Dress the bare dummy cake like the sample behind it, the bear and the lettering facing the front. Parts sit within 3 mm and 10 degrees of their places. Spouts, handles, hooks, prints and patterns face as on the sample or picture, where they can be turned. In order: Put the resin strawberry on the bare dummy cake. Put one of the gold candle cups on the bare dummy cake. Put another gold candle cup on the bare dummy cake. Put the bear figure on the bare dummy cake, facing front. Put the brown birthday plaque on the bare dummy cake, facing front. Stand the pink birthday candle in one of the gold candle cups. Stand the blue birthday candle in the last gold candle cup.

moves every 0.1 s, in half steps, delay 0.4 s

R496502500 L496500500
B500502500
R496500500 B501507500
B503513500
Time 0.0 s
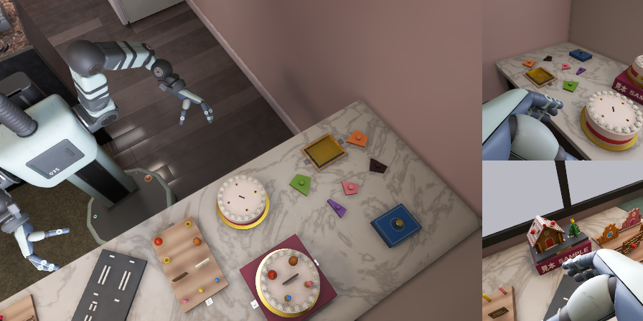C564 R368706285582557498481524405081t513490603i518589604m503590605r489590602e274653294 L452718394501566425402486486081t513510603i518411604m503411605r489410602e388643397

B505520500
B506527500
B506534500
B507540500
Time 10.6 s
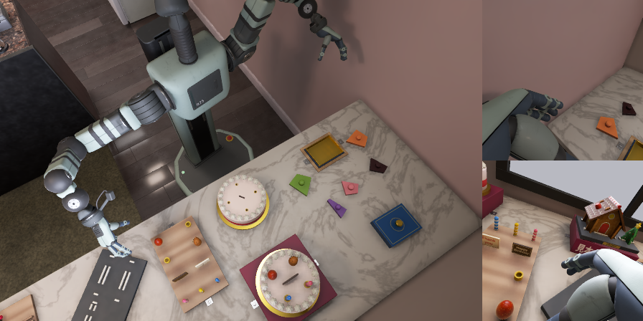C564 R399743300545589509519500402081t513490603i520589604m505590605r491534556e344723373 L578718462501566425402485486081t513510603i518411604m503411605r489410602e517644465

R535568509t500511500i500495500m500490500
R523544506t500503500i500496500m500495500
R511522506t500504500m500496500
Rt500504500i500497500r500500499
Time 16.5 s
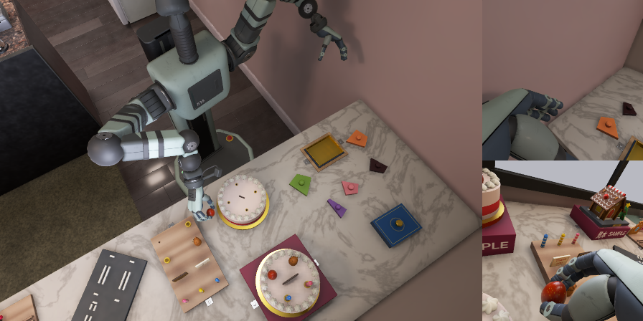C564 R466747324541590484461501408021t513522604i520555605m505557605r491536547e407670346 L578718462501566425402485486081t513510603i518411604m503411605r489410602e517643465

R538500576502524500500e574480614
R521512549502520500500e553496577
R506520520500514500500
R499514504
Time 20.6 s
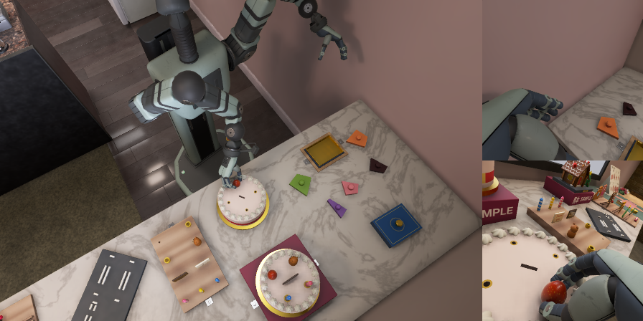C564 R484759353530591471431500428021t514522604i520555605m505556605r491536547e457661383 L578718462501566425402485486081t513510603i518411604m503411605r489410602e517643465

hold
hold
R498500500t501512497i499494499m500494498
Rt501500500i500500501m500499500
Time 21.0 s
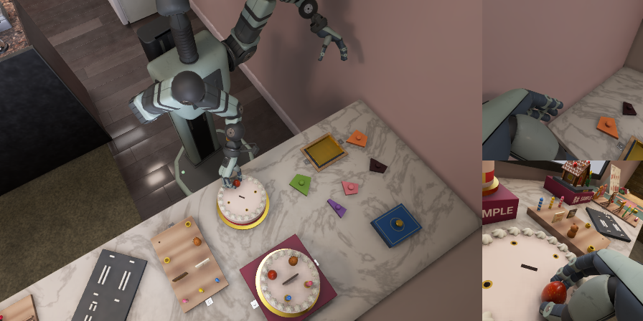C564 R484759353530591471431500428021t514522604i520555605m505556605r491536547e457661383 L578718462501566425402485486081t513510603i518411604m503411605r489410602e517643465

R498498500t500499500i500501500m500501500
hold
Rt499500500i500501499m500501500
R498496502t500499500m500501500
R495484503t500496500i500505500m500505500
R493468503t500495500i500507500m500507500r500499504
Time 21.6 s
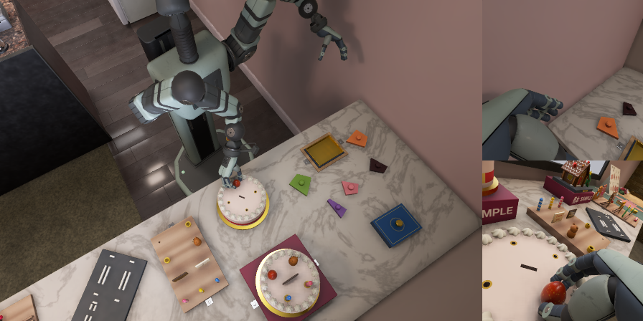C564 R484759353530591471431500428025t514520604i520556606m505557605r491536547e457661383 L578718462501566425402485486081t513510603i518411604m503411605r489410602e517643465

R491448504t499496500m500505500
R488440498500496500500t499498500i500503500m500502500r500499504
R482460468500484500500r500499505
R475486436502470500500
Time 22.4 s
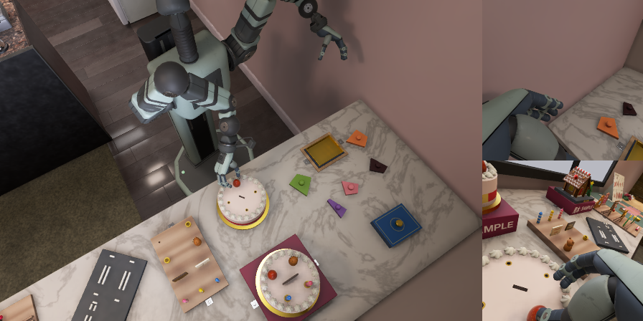C564 R482748349532591474437500423037t513515604i520564605m505564605r492534553e447653384 L578718463501566425402485486081t513510603i518411604m503411605r489410602e517643465

R440504438498464502500e379518430
R433508443498464502500
R426510449500462500500
R422510459500462500500
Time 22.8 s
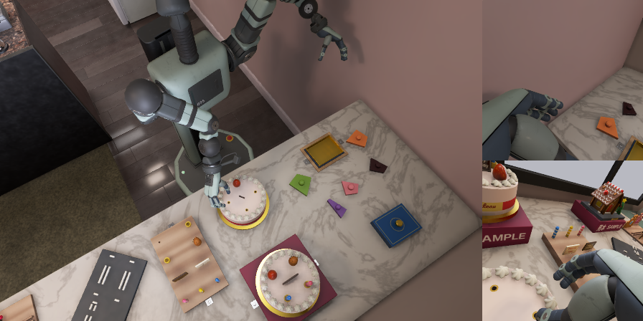C564 R474748333538591485460501408037t513515604i520564605m505564605r492534555e431652370 L578718462501566425402485486081t513510603i518411604m503411605r489410602e517643465

R424512471500464502500
R428512480500468502500e340598498
R451512491500470502500e363640490
R470512498500478502500e398676481
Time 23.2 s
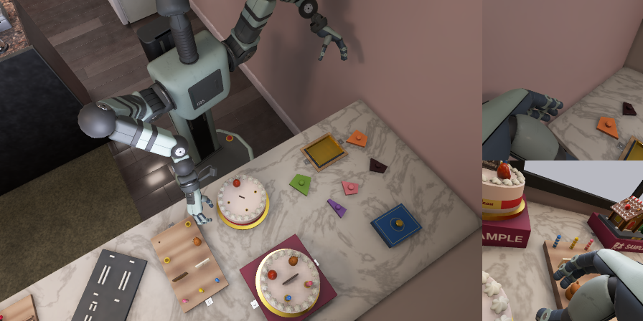C564 R460750321540591495486501401037t513515604i520564605m505564605r492534555e401658357 L578718462501566425402485486081t513510603i518411604m503411605r489410602e517643466

R470508496500486502500e431674489
R467508494500490500500
R472508499500490500500
R475506501500490500500
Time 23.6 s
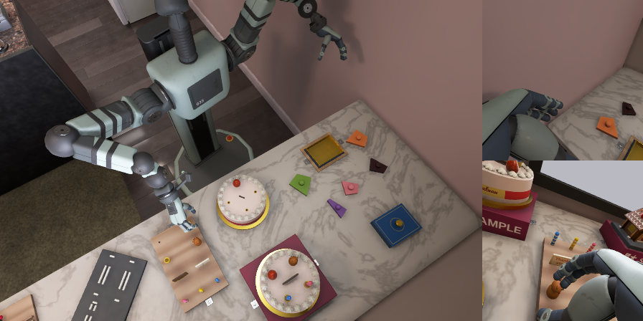C564 R448752317540592504509501400037t513515604i520564605m505564605r492534555e367679355 L578718462501566425402485486081t513510603i518411604m503411605r489410602e517643466

R471512501500486502500
R463532501502476502500e490600533
R465552504502470502500e484584544
R488566508500478500500e483538535
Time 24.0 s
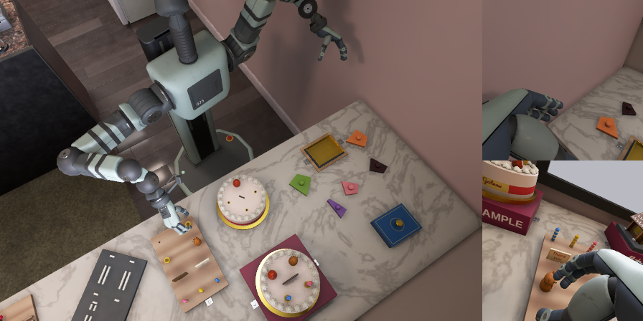C564 R442754316540592507517501401037t513515604i520564605m505564605r492534555e356711355 L578718462501566425402485486081t513510603i518411604m503411605r489410602e517643465

R512566510e486498518
R521552510e493482503
R517534507e496480497
R507516505500498500500e498486498
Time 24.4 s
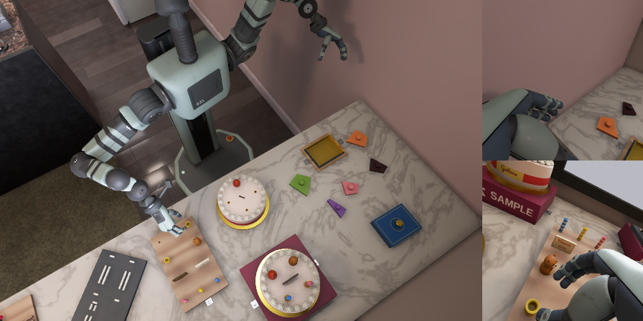C564 R435762316537592515533502406037t513515604i520564605m505564605r492534555e354731361 L578718462501566425402485486081t513510603i518411604m503411605r489410602e517643465

hold
R500498502
hold
Rt500502500i499498500m500497500
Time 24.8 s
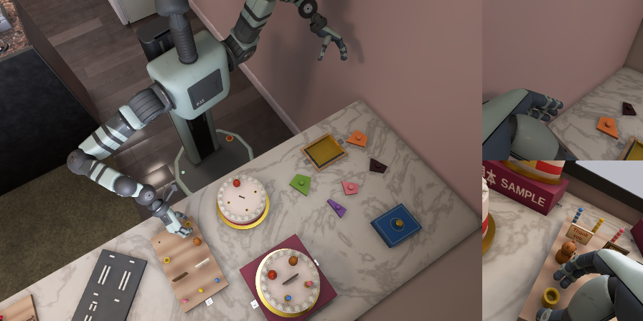C564 R439772318537592515535502407037t513515604i520564605m505564605r492534555e351729363 L578718462501566425402485486081t513510603i518411604m503411605r489410602e517643465

R500502500t500505500i499495500m500495500
R502504500m500495500
Rt500504500i500496500m500495500
R500498502t500504500i500496500m500495500
Rt500504500i500496500m500495500
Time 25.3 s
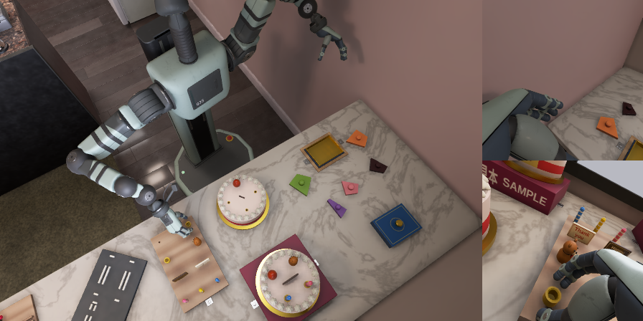C564 R439772318537592516536502407036t513515604i520563605m505563605r492534555e351728363 L578718462501566425402485486081t513510603i518411604m503411605r489410602e517643465

Rt500504500i500496500m500495500
Rt500504500i500496500m500495500
Rt500504500i500496500m500495500
Rt500504500i500495500m500495500
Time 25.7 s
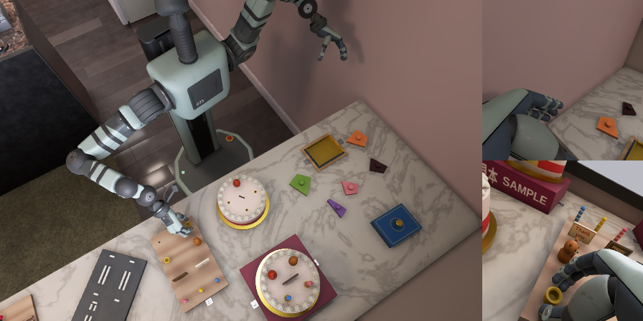C564 R439773318537592516536502407025t513520604i520558605m505557605r492534555e351728363 L578718462501566425402485486081t513510603i518411604m503411605r489410602e517643465

R500496502t500499500i500495500m500500499
R500492502i500495500m500500499
R500482502t500506498i500499499m500496498
R499468504t501515496i499497498m500492498r500500498
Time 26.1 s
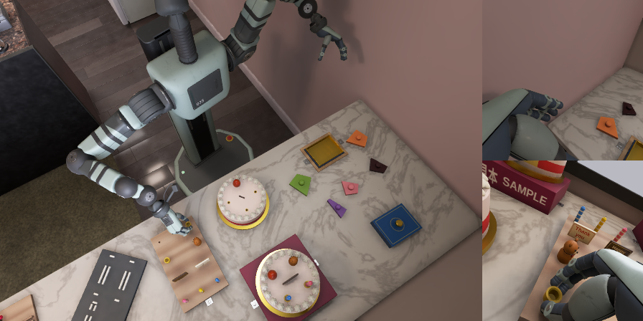C564 R439773318537592516536502407016t513524605i520553605m505552606r492534555e351728363 L578718462501566425402485486081t513510603i518411604m503411605r489410602e517643465

R501454504t501517495i499496498
R509438506498492502500t501515496m499492497r500500497
R524426511498486502500i499495498
R547426521498484502500i499494498m499491495r500500498
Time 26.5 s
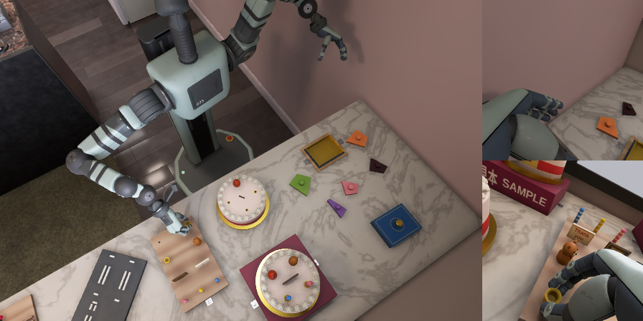C564 R439771318537592516536502407015t513522605i520549606m505551605r492534555e351728363 L578718462501566425402485486081t513510603i518411604m503411605r489410602e517643465

R567436531498482502500r500500498
R580450538500482502500t501514496m500491496r500500498
R586462539500484500500t501517495i499493498m499490496r500500498e560400462
R590476541498484500500t501518494r500500498
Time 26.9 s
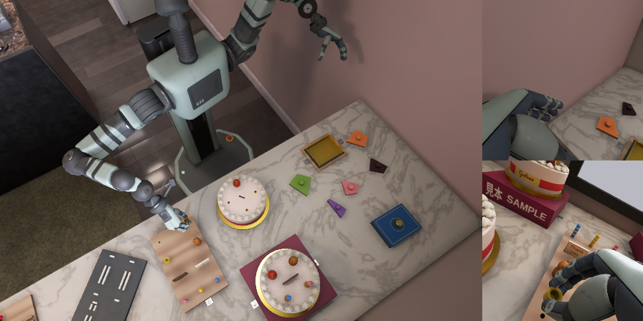C564 R441759319535592517541501409012t513526604i520550605m505551606r492534553e353720359 L578718462501566425402485486081t513510603i518411604m503411605r489410602e517643465

R592488542498482500500m499489495r500501498
R586496539498482500500r500501498
R573508532498484500500
R543522520498488500500
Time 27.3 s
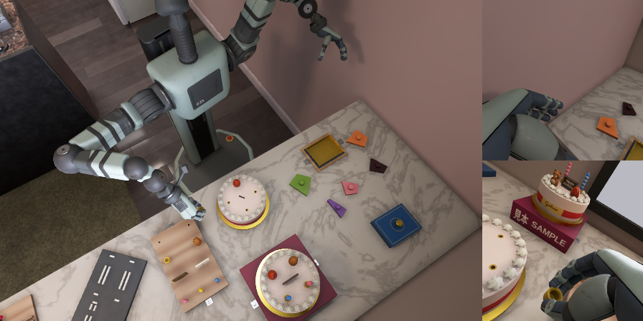C564 R457748326532593520552501414012t513525604i520550605m505550605r492534550e362698351 L578718462501566425402485486081t513510603i518411604m503411605r489410602e517643465

R515526509500492500500r500501499
R498516502
R496504501
hold
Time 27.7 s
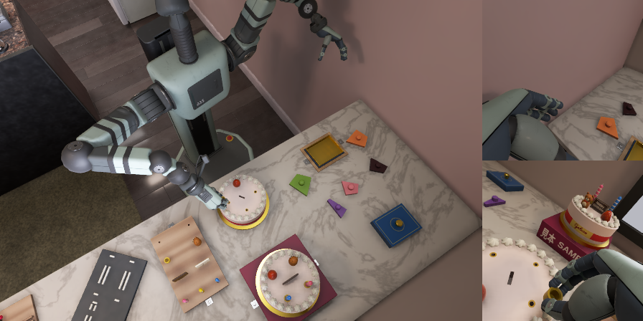C564 R476748334528593523562501422012t514526604i520550605m505550606r492535548e379684345 L578718462501566425402485486081t513510603i518411604m503411605r489410602e517643465

hold
hold
hold
R498502502496500501500
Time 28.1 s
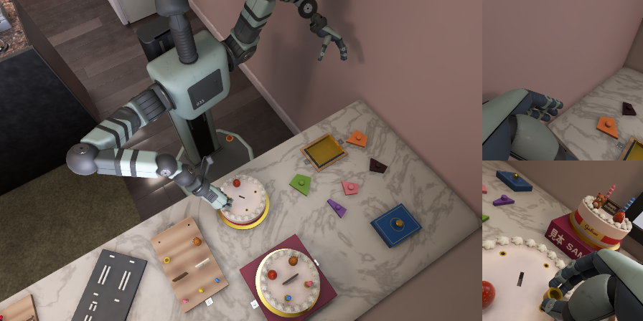C564 R477752335527593524565501424012t514526604i520550605m505550606r492536547e382685344 L578718462501566425402485486081t513510603i518411604m503411605r489410602e517643466

R500504502491500502500
R502508502489500502500
R501508504489500502500t500517494
R499508504491500502500
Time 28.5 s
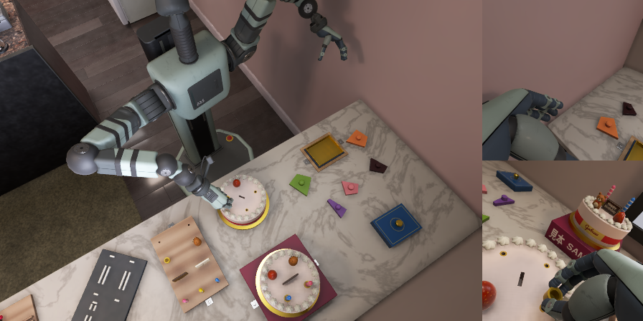C564 R478752335527593524565501424012t514526604i520550605m505550606r492536547e381685344 L578718462501566425402485486081t513510603i518411604m503411605r489410602e517643466

R500510502
R498510502
R498510502
R500510502
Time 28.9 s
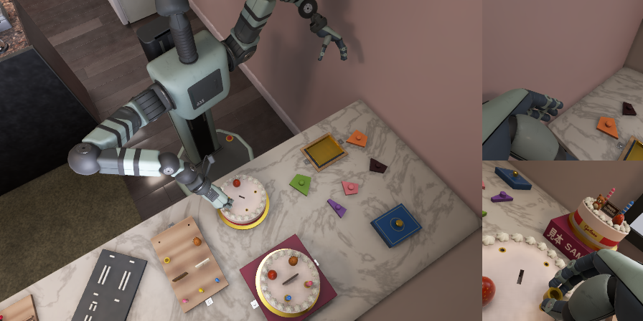C564 R478753335526595518565496424012t514526604i520550605m505550606r492536547e384684343 L578718462501566425402485486081t513510603i518411604m503411605r489410602e517643466

R500512502
R500512502
R498512502
R498512502t499517494m500488494
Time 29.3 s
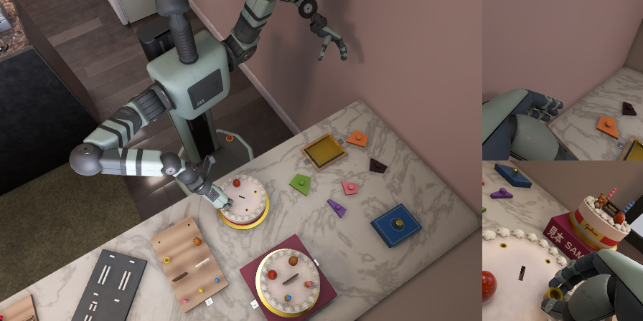C564 R478756335525595516565496424011t513526604i520550605m505550606r492536547e384684343 L578718462501566425402485486081t513510603i518411604m503411605r489410602e517643466

R498512502
R500514502
R500514502
R497516504
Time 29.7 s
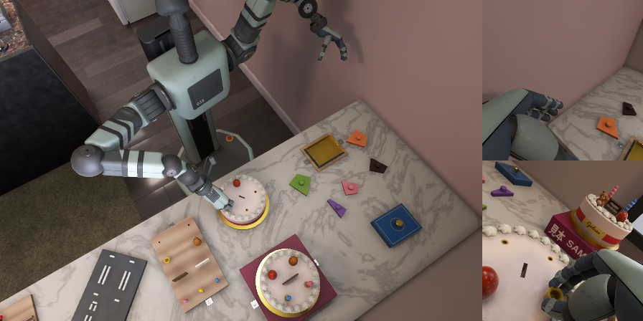C564 R478758335525595516565495424011t514526604i520550605m505550605r492536547e385685342 L578718462501566425402485486081t513510603i518411604m503411605r489410602e517643466

R497520504
R500500500
R498498502t501519494m499491497
hold
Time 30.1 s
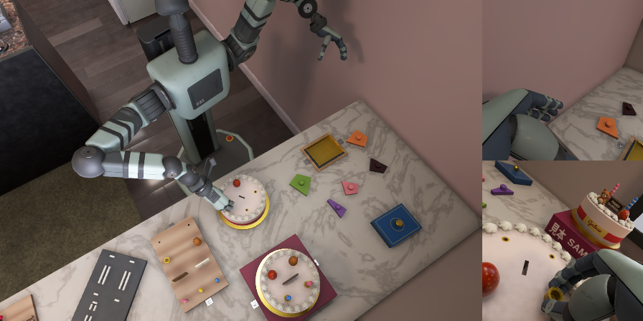C564 R478759335526595516565495424011t513525604i520549605m506550605r492536547e385686342 L578718462501566425402485486081t513510603i518411604m503411605r489410602e517643465

hold
hold
Rt501518494i499493497m499489495
Rt501512496i499495498m499493497
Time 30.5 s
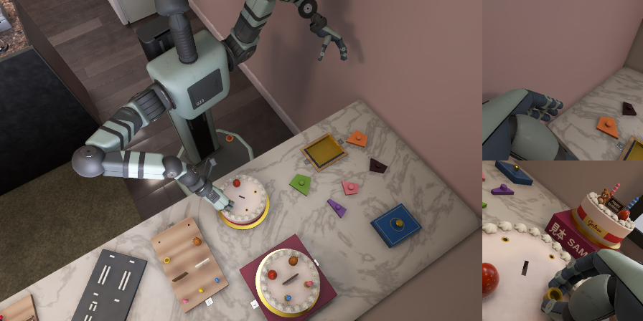C564 R478759335525595516565496424012t513525604i520549605m506550605r492536547e386686342 L578718462501566425402485486081t513510603i518411604m503411605r489410602e517643465

Rt500503499i500499499m500498499
R497500504t500499500i500501500m500501500
hold
Rt500499500i500501500m500501500
R500500502t500499500i500501500m500501500
R500494502t500496500i500504500m500504500
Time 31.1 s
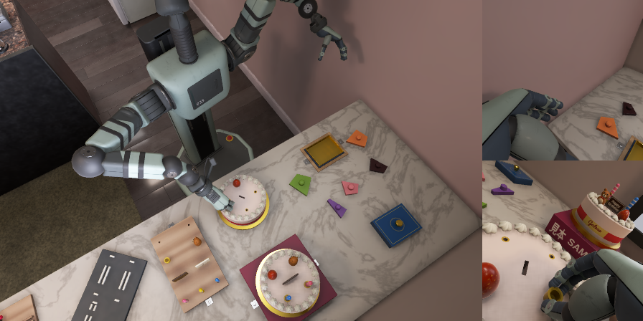C564 R478759335525595516565495424014t513524604i520550605m505551606r492536547e385686342 L578718462501566425402485486081t513510603i518411604m503411605r489410602e517643465

R498480502t500493500i499509500m500509499r500499503
R491472494t500495500i500507500r500499504
R468480476502500498500t499498500m500505500r500499504
R446492453505500497500m500501500r500499505
R428498438505500497500m500499500r500499504
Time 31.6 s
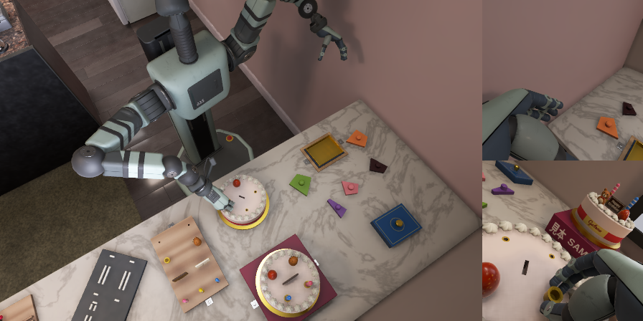C564 R478759335525595516565496424019t513522604i520553605m505554606r492536547e385686342 L578718462501566425402485486081t513510603i518411604m503411605r489410602e517643465

R420500430505500497500m500499500r500499504
R416502429505498497500
R416504429504498499500
R418504429504500499500
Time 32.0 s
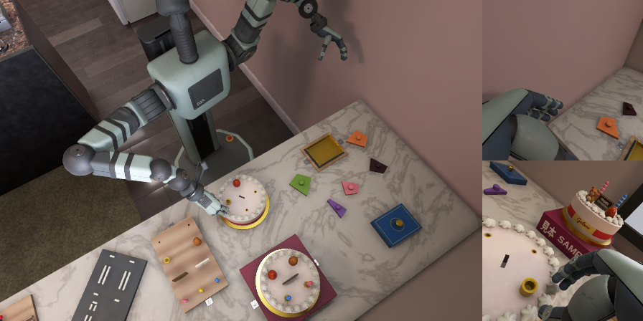C564 R470755328526595518565496424029t513519604i520559605m505561605r492534553e376689345 L578718462501566425402485486081t513510603i518411604m503411605r489410602e517643466

R420504430506500499500
R418504429506500499500
R416504427504500499500
R416506427505500497500
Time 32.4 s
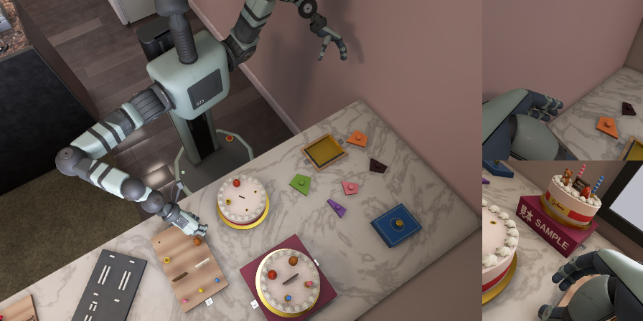C564 R452755313528593522566498425028t512519604i520559605m505560605r492533556e362702351 L578718462501566425402485486081t513510603i518411604m503411605r489410602e517643466

R418510429
R420516430502500498500
R432526440504500499500
R468548476
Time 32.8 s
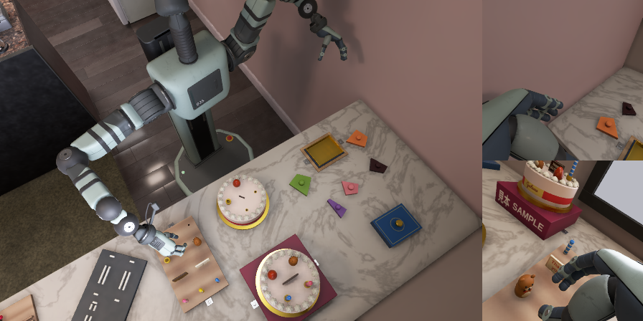C564 R435756297530592526566500425028t512519604i520559605m505560605r492533556e358708353 L578718462501566425402485486081t513510603i518411604m503411605r489410602e517643465

R505562507
R517554517
R514534513
R507516507
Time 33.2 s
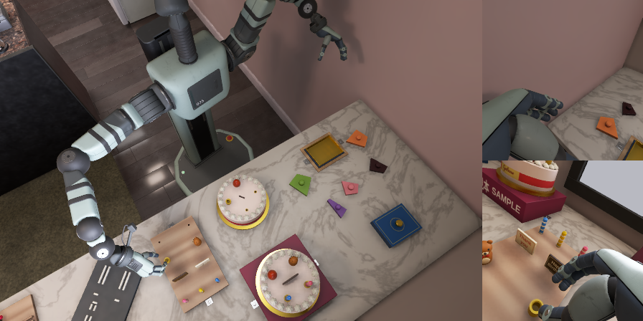C564 R420761283532590529566501425028t512519604i520559605m505560605r492533556e362704350 L578718462501566425402485486081t513510603i518411604m503411605r489410602e517643465

hold
hold
hold
hold
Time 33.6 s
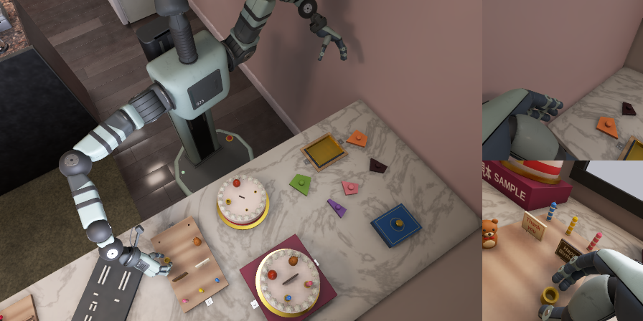C564 R423772286531590529566501425028t512519604i520559605m505560605r492534556e362706350 L578718462501566425402485486081t513510603i518411604m503411605r489410602e517643465

hold
R501496504
R503496505
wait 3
R500500502t500502500i500499500m500498500
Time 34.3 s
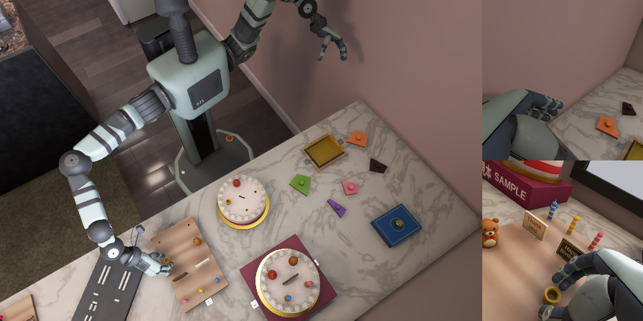C564 R423772286531590529566501425028t512519604i520559605m505560605r492534556e362706350 L578718462501566425402485486081t513510603i518411604m503411605r489410602e517643465

R500504502t500505500i500496500m500495500
hold
Rt500505500i500496500m500495500
Rt500504500i500496500m500495500
Rt500504500i500496500m500495500
Rt500504500i500496500m500495500
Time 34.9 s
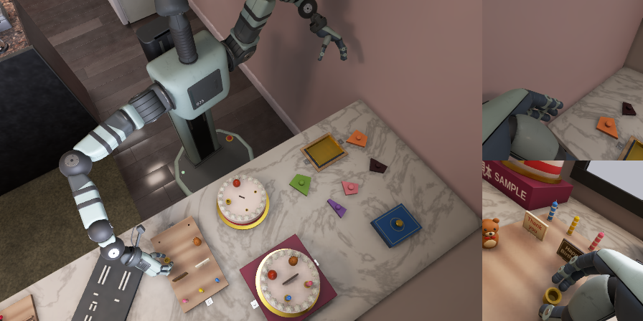C564 R423772286531590529566501425025t512520604i520558605m505558605r492534556e362706350 L578718462501566425402485486081t513510603i518411604m503411605r489410602e517643465

R500496502t500499500m500500499
R499492504t501507498i499498499m500497498r500500499
R499484504t501515495i499495498m500494497r500500498
R499470504t502521493i498493498m499492497r500500497
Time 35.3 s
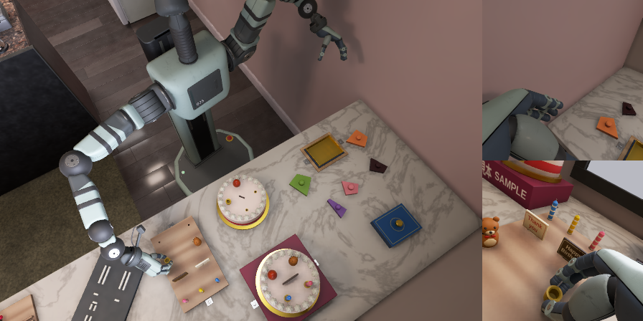C564 R423772286531590529566501425016t513525605i520553605m505552605r492534556e362706350 L578718462501566425402485486081t513510603i518411604m503411605r489410602e517643465

R503456505500498500500t502518494i499492498
R511446508500486500500i498491497m499491496r500500498
R522440514498472500500t501511496i499493497m500493497r500500498
R540442524498464500500r500500498
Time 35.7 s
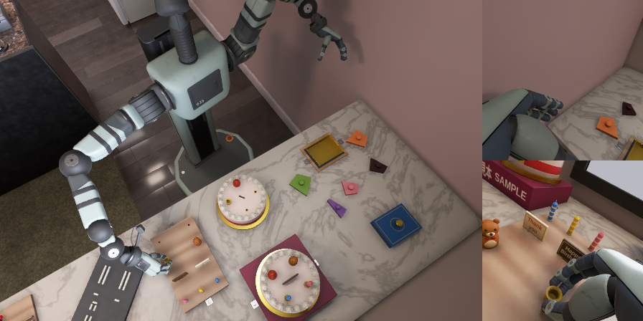C564 R423771286531590529566501425014t513526604i520552605m505551605r492534555e362706350 L578718462501566425402485486081t513510603i518411604m503411605r489410602e517643465

R557448533498464500500t501511497i499493498r500500498
R568458539500464500500r500500498
R571466542500464500500e543472480
R575472545498464500500t501512496i499494498r500501498
